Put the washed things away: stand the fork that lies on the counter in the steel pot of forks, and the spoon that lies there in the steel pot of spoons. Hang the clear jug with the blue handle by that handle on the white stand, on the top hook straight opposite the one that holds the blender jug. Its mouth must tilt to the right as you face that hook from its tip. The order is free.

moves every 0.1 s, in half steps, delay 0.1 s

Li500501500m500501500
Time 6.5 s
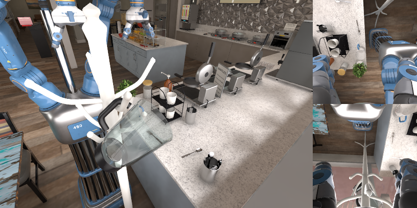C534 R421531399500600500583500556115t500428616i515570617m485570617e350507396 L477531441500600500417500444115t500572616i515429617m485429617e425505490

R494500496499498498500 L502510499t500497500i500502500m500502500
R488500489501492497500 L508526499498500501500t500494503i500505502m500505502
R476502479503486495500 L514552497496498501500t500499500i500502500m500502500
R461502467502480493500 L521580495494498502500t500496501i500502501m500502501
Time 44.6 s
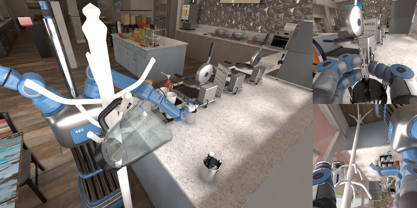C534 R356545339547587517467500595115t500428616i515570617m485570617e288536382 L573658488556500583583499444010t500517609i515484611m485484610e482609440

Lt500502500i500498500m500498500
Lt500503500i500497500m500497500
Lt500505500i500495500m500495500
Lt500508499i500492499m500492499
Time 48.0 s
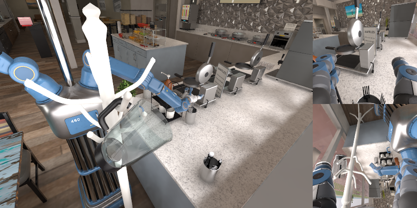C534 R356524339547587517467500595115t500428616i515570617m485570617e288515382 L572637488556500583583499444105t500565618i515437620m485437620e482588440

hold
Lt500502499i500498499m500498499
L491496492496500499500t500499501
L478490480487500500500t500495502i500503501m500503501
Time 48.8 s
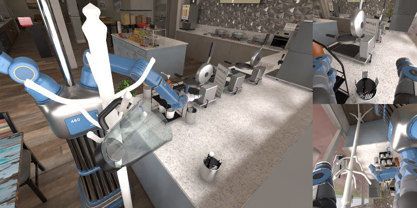C534 R356524338547587517467500595115t500428616i515570617m485570617e288515382 L560633476553523581585484449109t500567617i515435618m485435618e477565427

L413480449451482499500t500496499i500503499m500504499
L408482457454478501500t500495500i500504500m500504500
L404484467458476501500t500495500i500504500m500505500
L403488476460472501500t500495500i500506500m500505500
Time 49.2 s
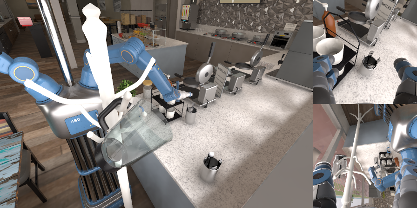C534 R356524339547587517467500594115t500428616i515570617m485570617e288515382 L540629466542550576590470470100t500562616i515439618m485440617e469541427

L399492488463468502500t500496500i500506500m500505500
L398498498463468504500t500495500i500505500m500505500
L400504510466466505500t500495500i500505500m500505500
L399506519470464506500t500495500i500505500m500505500
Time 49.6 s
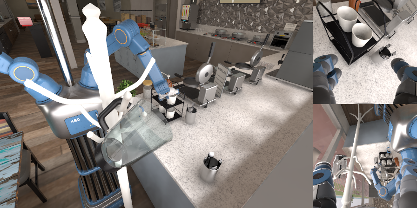C534 R356524339547587517467500594115t500428616i515570617m485570617e288515382 L518628465524571567594467501089t500557616i515445618m485445617e464524435

L401510527473466507500t500495500i500505500m500505500
L403514532473466507500t500495500i500505500m500506500
L406518542475464506500t500490500i500510500m500505500
L411522549475466508500t500495500i500506500m500506500
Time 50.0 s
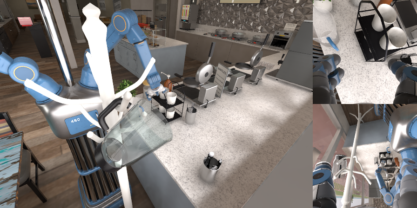C534 R356524339547587517467500594115t500428616i515570617m485570617e288515382 L499631471507582556592473528079t500552616i515449617m485450617e462517443

L417524555475468508500t500494500i500509500m500505500
L422526562475468508500t500495500m500506500
L429528570477470506500t500495500m500505500
L437530576478472503500t500494500i500505500m500506500
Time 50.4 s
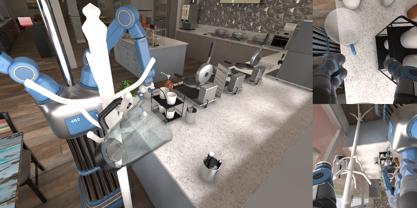C534 R356524339547587517467500594115t500428616i515570617m485570617e288515382 L479637486489592538582487556064t500544616i515458618m485456617e465513460

L447528581478476503500t500495500i500505500m500510500
L456528589479478501500t500495500i500505500m500505500
L467530589482482498500t500495500i500505500m500505500
L475534582484484495500t500495500i500505500m500505500
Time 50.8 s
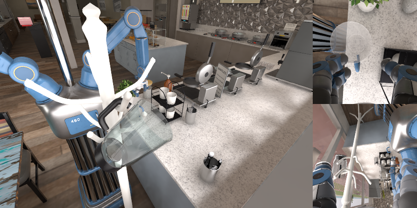C534 R356524339547587517467500594115t500428616i515570617m485570617e288515382 L469644504484596521571497570053t500539616i515463618m485463617e468516481

L484544560488488496500t500496499i500503499m500503499
L491554535493494498500t500499500i500501500m500501500
L496550514t500498500i500502500m500501500
L499536503t500494498i500505499m500504499
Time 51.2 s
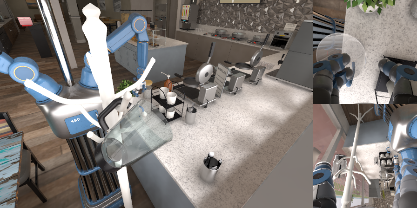C534 R356524339547587517467500595115t500428616i515570617m485570617e288515382 L467655513485598514568500574047t500536616i515466617m485466617e473525493

L500520500t500499500i500501500m500500501
L498506501m500501500
hold
hold
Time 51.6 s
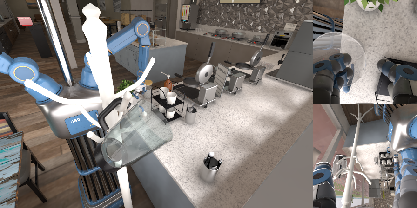C534 R356524339547587517467500595115t500428616i515570617m485570617e288515382 L467657513485598514568500574044t500534616i515467617m485467617e475528492

L498508501500498500500
L499520503t500497500i500502500m500502500
L499530503500498500500t500498500
L499538503t500492498i500506499m500506499
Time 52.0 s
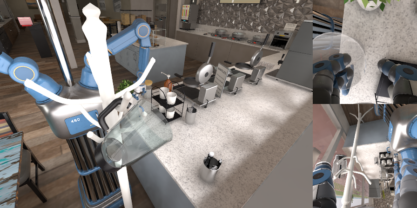C534 R356524339547587517467500595115t500428616i515570617m485570617e288515382 L467661513485598514567500575042t500533616i515468617m485468617e478532492

L499540503t500496500i500504500m500504500
L498538501t500496500i500504500m500504500
L500530500t500498501i500504501m500504501
L500520500t500496499i500504499m500503499
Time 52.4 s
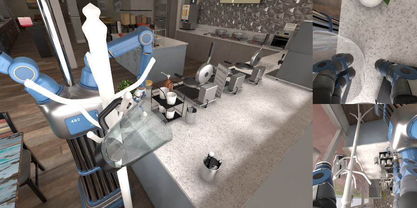C534 R356524339547587517467500595115t500428616i515570617m485570617e288515382 L466670514485598514566500575034t500528616i515472617m485472617e482541491

L500508500t500499500i500502500m500501500
Lt500495499i500504499m500504499
Lt500491496i500507497m500508497
Lt500497501i500504501m500504501
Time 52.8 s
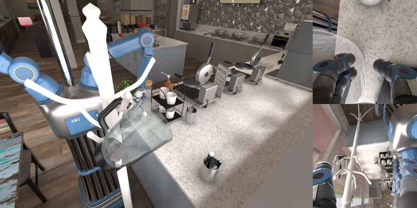C534 R356524339547587517467500595115t500428616i515570617m485570617e288515382 L466671514485598514566500575025t500524615i515476616m485476616e483542491

Lt500498501i500503501m500503501
Lt500500502i500502501m500502501
Lt500497501i500504500m500504500
Lt500496500i500505500m500505500
Lt500496500
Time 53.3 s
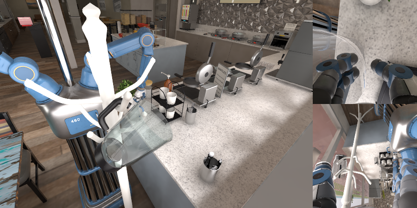C534 R356524339547587517467500595115t500428616i515570617m485570617e288515382 L466671513485598514566500575018t500521616i515480617m485480617e483542491

Lt500495500i500505500m500504500
Lt500495500i500505500m500505500
Lt500495500i500506502m500505500
Lt500495500i500507503m500506503
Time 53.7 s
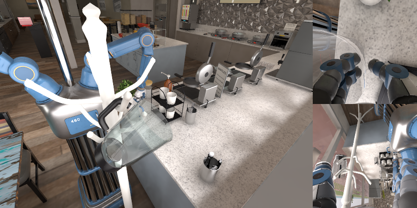C534 R356524339547587517467500595115t500428616i515570617m485570617e288515382 L466671513485598514566500575009t500516616i515485618m485484617e483542491

Lt500495500i500505502m500506502
Lt500495500i500500497m500507500
Lt500500499m500507498
Lt500493496i501510496m500507497
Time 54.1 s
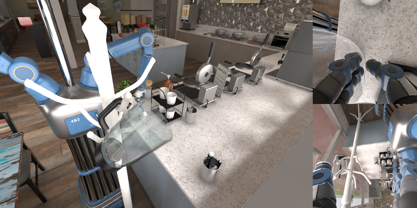C534 R356524339547587517467500595115t500428616i515570617m485570617e288515382 L466671513485598514566500575002t500512616i515487621m485488620e482542491

Lt500486489i501517493m500514492
Lt500483487i501519492m500515490
Lt500483486i501518490m500515489
Lt500483487i501515491m500515490
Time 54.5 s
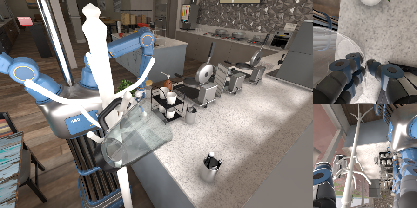C534 R356524339547587517467500595115t500428616i515570617m485570617e288515382 L466671513485598514566500575000t500512616i515490620m485491620e482542491

L501488502t500482485i501516490m500516489
L501474502t500480483i501518488m499519487
L500460500t500481484i501517489m499518487
L500450500t500485488i501513492m499515490
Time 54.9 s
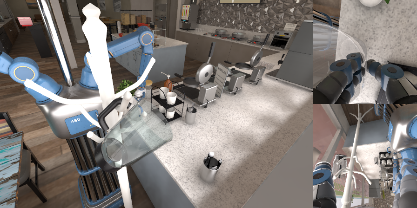C534 R356524339547587517467500595115t500428616i515570617m485570617e288515382 L466668514484598514566500575000t500511615i515491620m485490619e481539492

L500454500t500484488i501514491m499516489
L500466500t500483487i501517489m499519488
L497482499t500482485i502521486m499519487
L498492501t500481484i502522485m499521485
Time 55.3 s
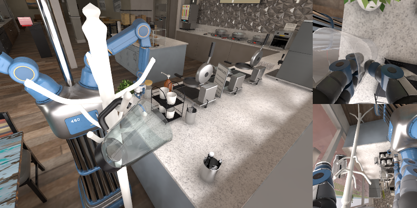C534 R356524339547587517467500595115t500428616i515570617m485570617e288515382 L466659513485598514566500575000t500509614i514489620m485490619e476529492

hold
L500498500
L501496497
L506488485498498501500
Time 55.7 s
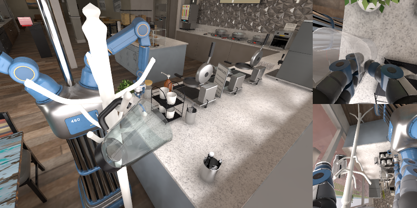C534 R356524339547587517467500595115t500428616i515570617m485570617e288515382 L466658514485598514566500575000t500509614i514489620m485490619e475529492

L511476471499496503500
L519458449499494503500
L527442430497492503500
L530434420497490505500e462444468
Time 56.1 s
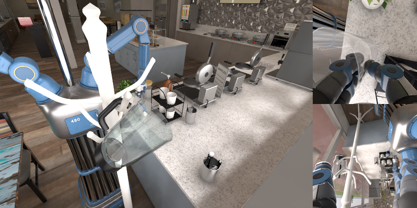C534 R356524339547587516467500595115t500428616i515570617m485570617e288515382 L470651505483598513564501577000t500509614i514489620m485491619e470520489

L528432421497490505500e461450467
L524432422497490503500t500482485i503523485e456452477
L521430425499490503500e455456486
L513428426499492504500e454460488
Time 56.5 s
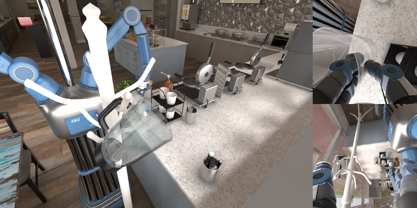C534 R356524339547587517467500595115t500428616i515570617m485570617e288515382 L476636488480597510557503582000t500509614i514489620m485491619e461509483

L506426429501492504500e453464493
L499424429501492504500
L494420430501494504500
L487418435501494504500
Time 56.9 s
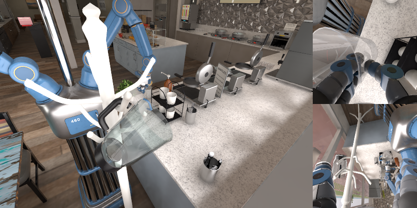C534 R356524339547587517467500595115t500428616i515570617m485570617e288515382 L477620472477597511552503585000t500510614i514490620m485491619e450501482

L483418436503494501500
L477418438503496501500
L471416440503496501500i504523484m498521485
L468416443504494501500
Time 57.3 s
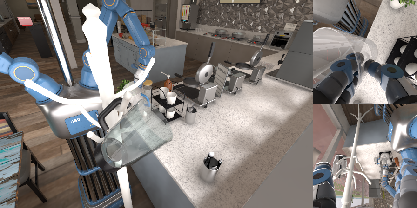C534 R356524339547587517467500595115t500428616i515570617m485570617e288515382 L473602457476596512549501587000t500510614i514490620m485491619e439496484

L465416446506494498500
L460416450506494498500
L456414451504494499500
L453414455505494496500
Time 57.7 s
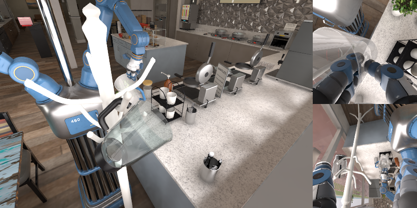C534 R356524339547587517467500595115t500428616i515570617m485570617e288515382 L464583446477596516545496589000t500510614i514490620m485491619e430493488

L449416456504492494500
L447418456504492494500
L446418457504492492500
L442420460503490491500
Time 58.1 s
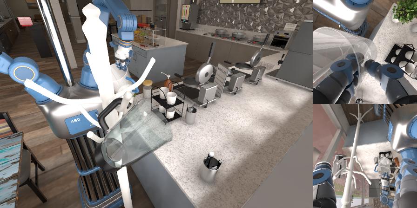C534 R356524339547587517467500595115t500428616i515570617m485570617e288515382 L453564436481596518540490591000t500510614i514490620m485491619e425493491

L439420462503488489500
L436422460502486487500
L436424460500484487500
L434426459497482486500
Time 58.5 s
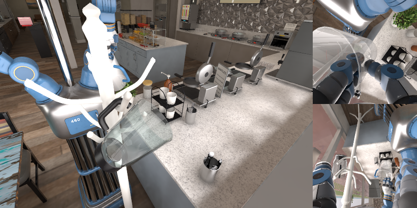C534 R356524339547587517467500595115t500428616i515570617m485570617e288515382 L441549428488597519531485594000t500510614i514490620m485491619e424492491

L431428458495480485500
L430432456491476486500i505523483m497521484
L430434454489472487500
L427438453485470488500
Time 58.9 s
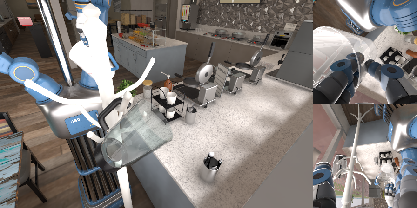C534 R356524339547587516467500595115t500428616i515570617m485570617e288515383 L424531417497599513511487598000t500510614i514490620m485490619e427492485

L427442453484468489500
L429444452480464492500
L432450455479462494500
L446462465484470497500
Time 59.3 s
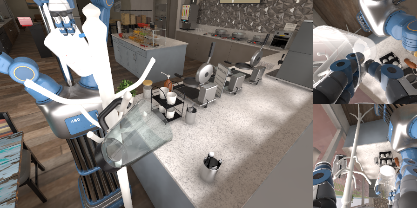C534 R356524339547587516467500595115t500428616i515570617m485570617e288515383 L408519407503600501485500599000t500510614i514490620m485490619e430492473

L465476478489482497500
L484488491494490500500
hold
L501498502
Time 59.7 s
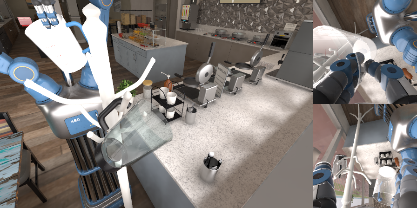C534 R356524339547587517467500595115t500428616i515570617m485570617e288515383 L401514402504600495473506596000t500510614i514490620m485490619e430492469

hold
L500498500499500498500t500482486i505522484m496522484
L503498495
L505498490
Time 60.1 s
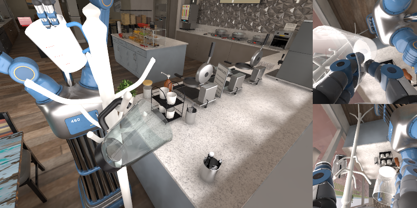C534 R356524339547587517467500595115t500428616i515570617m485570617e288515382 L402514402504600495473506596000t500510614i514490620m485490619e430492469

L511500484499498498500
L517502475499494498500
L518504471
L516506473500496500500
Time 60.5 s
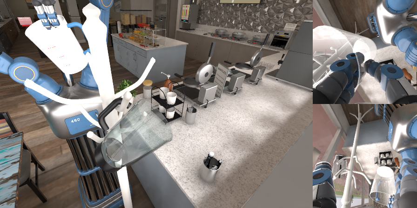C534 R356524339547587516467500595115t500428616i515570617m485570617e288515382 L405515398505600495470506595000t500510614i514490620m485490619e431493464

L514512478
L513520483
L512524485
L512526485
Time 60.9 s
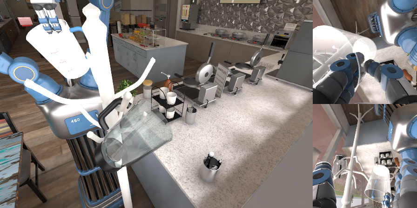C534 R356524339547587517467500595115t500428616i515570617m485570617e288515382 L408519393505600495469506595000t500510614i514490620m485490619e433493461

L511526484
L511526484
L510526486499500496500
L509528489499502496500
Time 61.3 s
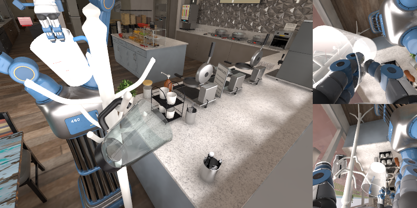C534 R356524339547587517467500595115t500428616i515570617m485570617e288515382 L410525389505600495469506595000t500510614i514490620m485490619e434494460

L508528491499504496500
L509528490498504494500
L509528490498504494500e509504497
L509528490497506492500
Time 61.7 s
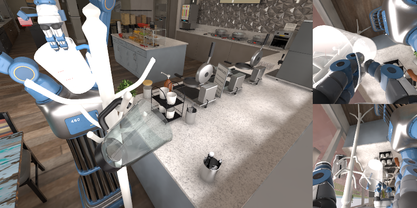C534 R356524339547587517467500595115t500428616i515570617m485570617e288515382 L413532386508600495472507596000t500510614i514490620m485490619e435494460

L509530495497508491500t500483486i506523484m496523483
L507530502496510489500
L506530506495514485500
L506530506494514483500
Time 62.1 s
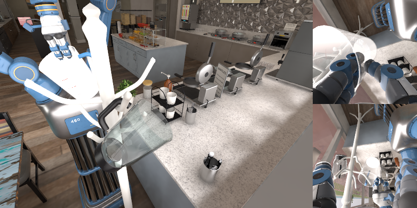C534 R356524339547587517467500595115t500428616i515570617m485570617e288515382 L415540385515599492479511597000t500510614i515490620m485490619e435494461

L508530506494514483500
L508530506494514483500
L510530505494514483500
L510530505494514483500
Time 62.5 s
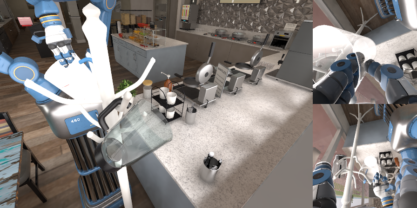C534 R356524339547587517467500595115t500428616i515570617m485570617e289515382 L416547386526596486492516598000t500510614i515490620m485490619e434493465

L510528505495514485500
L512528504493514485500
L515528506492512484500
L515528506492512484500
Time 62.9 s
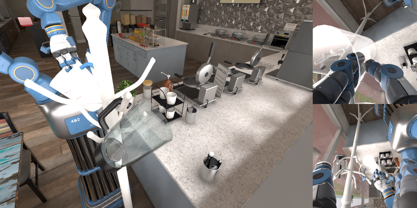C534 R356524339547587517467500595115t500428616i515570617m485570617e289515382 L419553387534592480503520598000t500510614i515490620m485490619e433493467

L512528504493512485500
L512526504495512485500
L511524503496510487500i506522484m495523482
L511520501495506491500
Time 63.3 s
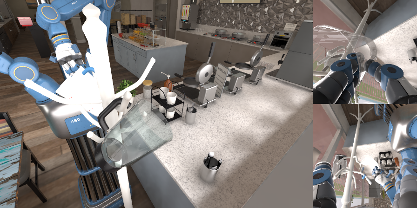C534 R356524339547587517467500595115t500428616i515570617m485570617e288515382 L422561388543586472516523596000t500510614i515490620m485490620e433493469

L512516498496504493500
L512514498496504495500
L512516498496504495500
L509514497
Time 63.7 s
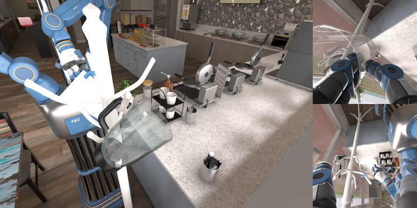C534 R356524339547587517467500595115t500428616i515570617m485570617e288515382 L425565387545584469520524595000t500510614i515491620m485490619e433493469

L508510497499502496500
L506506498
hold
hold
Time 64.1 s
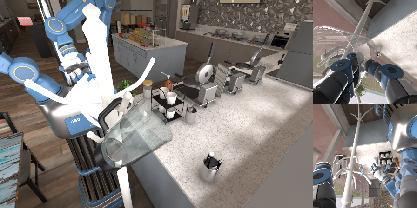C534 R356524339547587517467500595115t500428616i515570617m485570617e288515382 L427567387546583468522525594000t500510614i515490620m485490619e434493468

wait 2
L499500503t500487491i502518489m498518488
Lt500495497i502506497m498507496
Lt500501500i500499499m500499499
L498498501t500501500i500496499m500498498
Lt500502500i501498497m500496499
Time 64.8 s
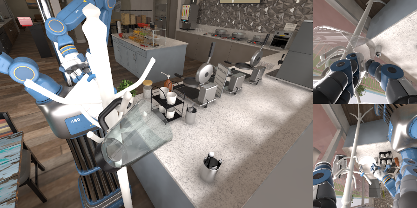C534 R356524339547587517467500595115t500428616i515570617m485570617e288515382 L427568387546582468522525594000t500511615i514488620m485488620e434493468

Lt500503500i501497498m500498498
Lt500507500i501494498m499494498
Lt500515501i501486499m499488498
Lt500518501i501484499m499482499
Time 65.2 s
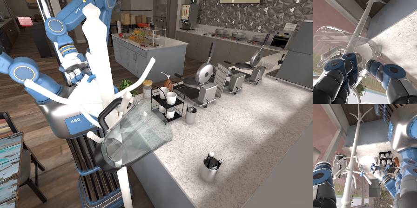C534 R356524339547587517467500595115t500428616i515570617m485570617e288515382 L427567387547582468522525594007t500515615i515484618m485485618e434493468

Lt500515501m500486500
hold
hold
Li500498500
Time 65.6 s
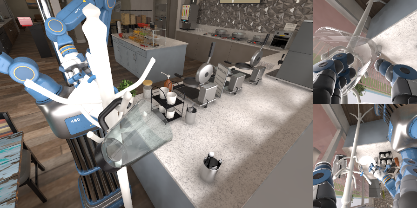C534 R356524339547587517467500595115t500428616i515570617m485570617e288515382 L427567387547582468522525594036t500530616i515472617m485471617e434493468

hold
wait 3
L496494501
L491488503
L485480505
